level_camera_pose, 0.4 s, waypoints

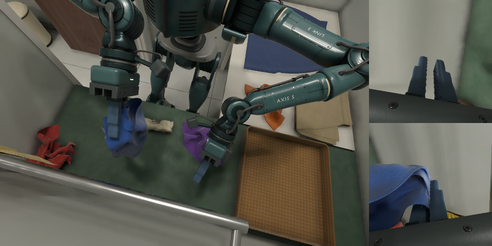R -126 335 108, -13 56 -82, -9 -83 -55, 2. L 61 493 29, -40 56 -72, 27 83 49, 12. Base. Camera 1530, 4 93 36, 100 -5 0
R468584277487556418491417445002 L515623257460556428527583549012 B500500500

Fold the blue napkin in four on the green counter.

R469584278488557419491418443000 L518621260459556428527583549059
